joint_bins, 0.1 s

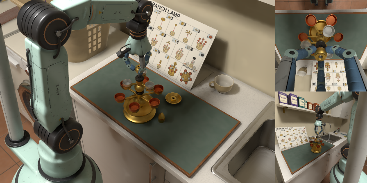R joints 0 -7 111 0 68 -60, 358 -4 261, 1 0 -100, 51 86 0, 28, tips 0 -22 146, 18 10 145, -21 12 146. Torso joints 291. Base. Camera -315 -627 1014, 53 49 -69, 68 -73 0

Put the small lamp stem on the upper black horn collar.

128 129 131 128 124 128 24 128 128 128 128 128 128 128 128 128 128 128 128 128
